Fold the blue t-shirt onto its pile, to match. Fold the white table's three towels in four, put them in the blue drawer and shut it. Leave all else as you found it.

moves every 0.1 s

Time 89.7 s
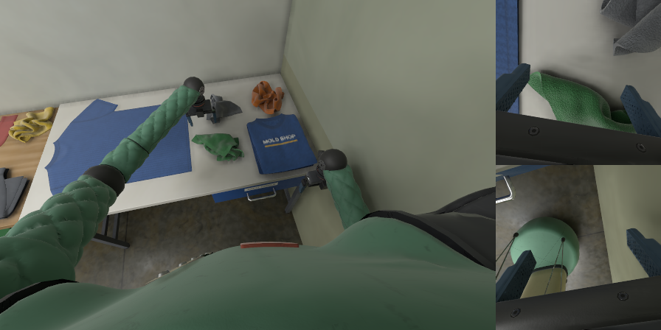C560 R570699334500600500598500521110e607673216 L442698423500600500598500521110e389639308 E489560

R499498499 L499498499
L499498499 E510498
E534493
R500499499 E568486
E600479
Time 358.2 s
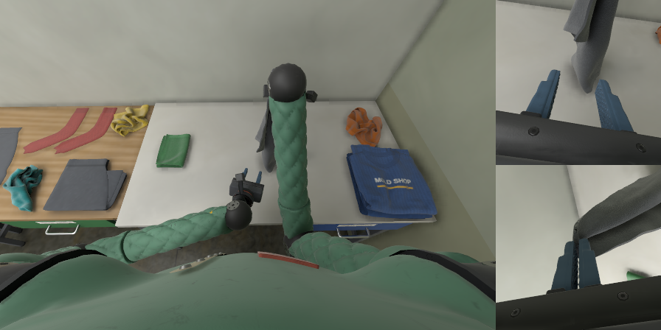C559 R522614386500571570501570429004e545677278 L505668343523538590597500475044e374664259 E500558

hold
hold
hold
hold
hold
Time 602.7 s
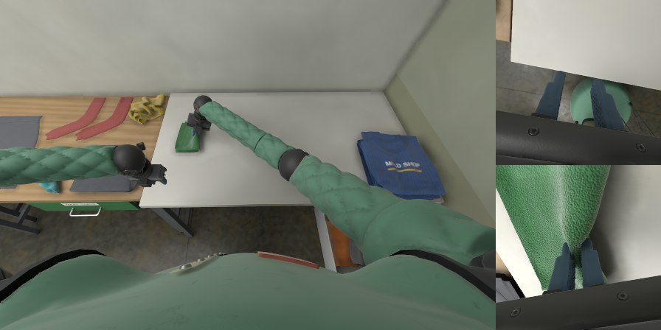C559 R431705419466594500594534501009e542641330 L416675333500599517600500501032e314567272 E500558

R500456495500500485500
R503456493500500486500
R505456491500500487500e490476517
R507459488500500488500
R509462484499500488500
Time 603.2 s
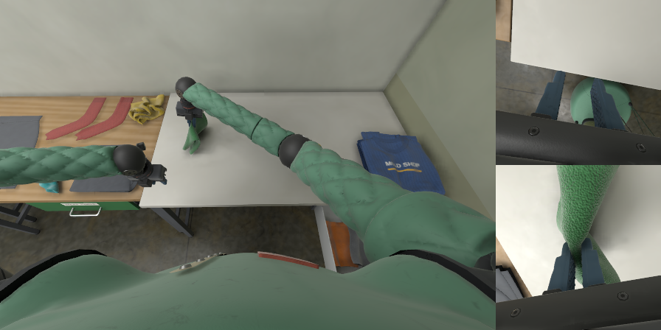C559 R433683414489599501599511501009e541632338 L416675333500599517600500501032e314567273 E500558

R512466479499500488500
R520472475500500490500
R528478474500500493500
R534484475499500495500
R536487475499500496500e527505499
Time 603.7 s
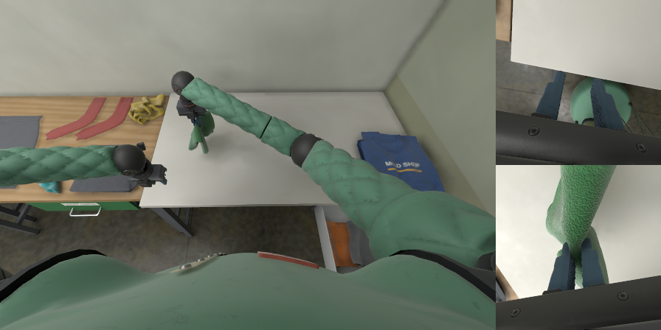C559 R445671402502600501600498501009e552632339 L416675333500599517600500501032e314567273 E500558

R537491475499500496500
R537492476499500496500
R536494476499500496500e532495504
R537495476500500496500e540482512
R537497476500500497500e543475515
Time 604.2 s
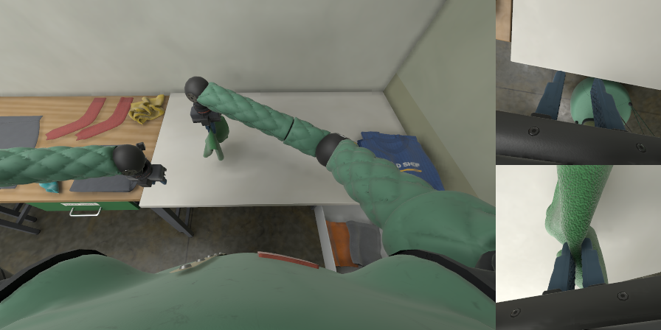C559 R463668390509600502600491500009e572632340 L415675333500599517600500501032e314567272 E500558

R537499475499500498500e542477511
R537499475e540481507
R537499475499500499500e539480505
R538500474e537486499
R536499475e534495492
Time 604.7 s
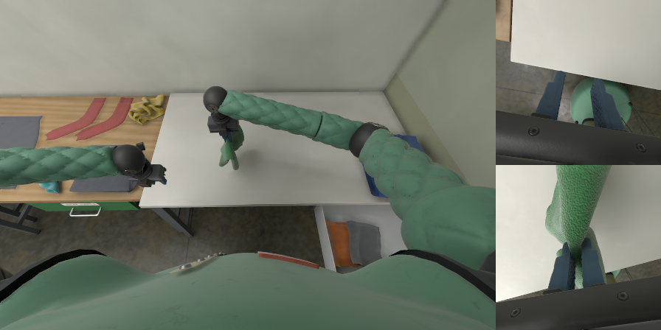C559 R482669378510599501599490501009e595622342 L415675333500599517600500501032e313567272 E500558

R537500475
R536499476
R538500476499500499500
R537500476
R536499477500500499500
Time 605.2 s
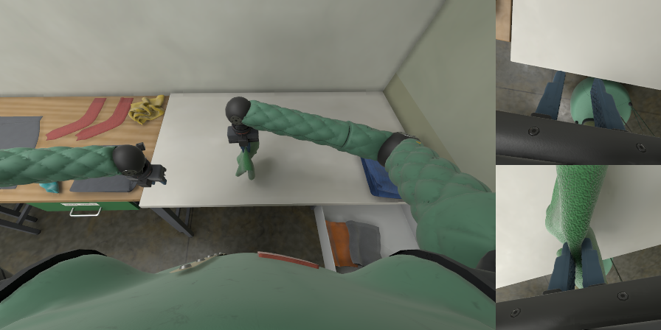C559 R500669366511599500599489501009e614623334 L415675333500599517600500501032e313567272 E500558

R537499477e532496485
R537500477e532494485
R536500477
R537499477499500498500
R535499478
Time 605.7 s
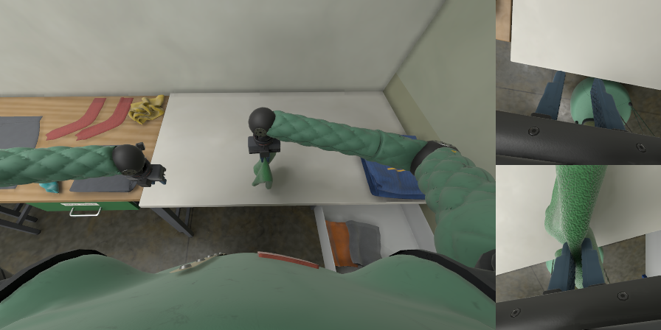C559 R519669355512599500599488501009e633621324 L415675333500599517600500501032e313567272 E500558

R522499486500500499500
hold
R501499499
hold
hold
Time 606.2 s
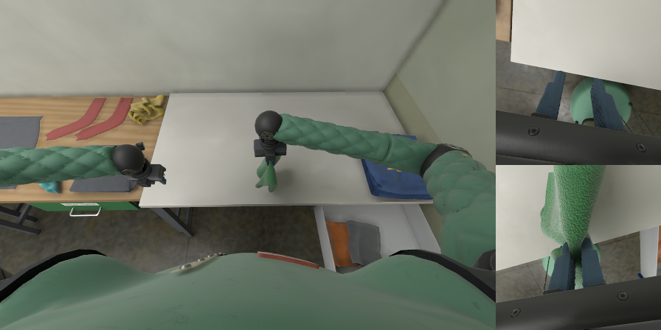C559 R523669353512599500599488501009e638620320 L414675334500599517600500501032e313567272 E500558

hold
R517496490500500499500
R531494482
R539495477500500499500
R537498477e530487479
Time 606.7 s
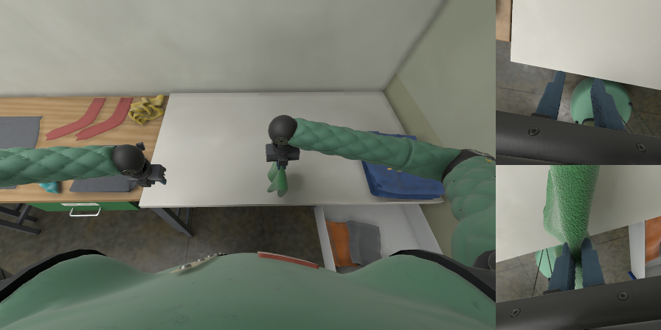C559 R534668346513599501599487501009e648617313 L415675333500599517600500501032e313567273 E500558

R536500477e529486478
R536500477499500498500e531485476
R536500476
R536499476
R537500475
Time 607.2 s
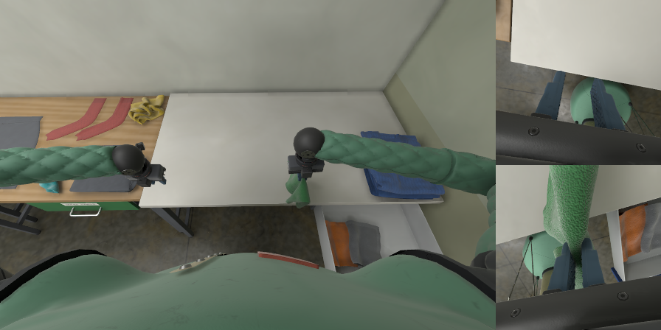C559 R553668334514599500599486501009e664609299 L414675334500599517600500501032e312567273 E500558

R536500475
R536502475
R535503475
R535504474
R533505474
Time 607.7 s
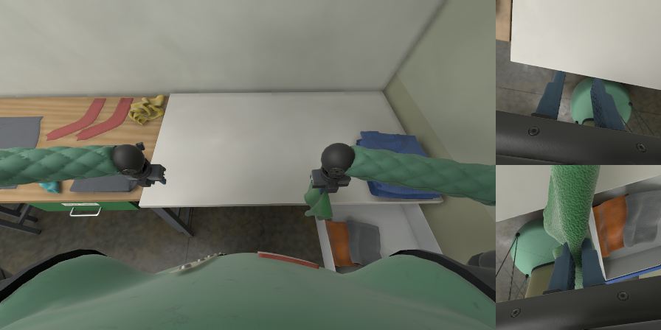C559 R571670322514599500599486501009e679598281 L414675334500599517600500501032e312567273 E500558

R533506474
R533507474
R534508474
R533509475
R534510476
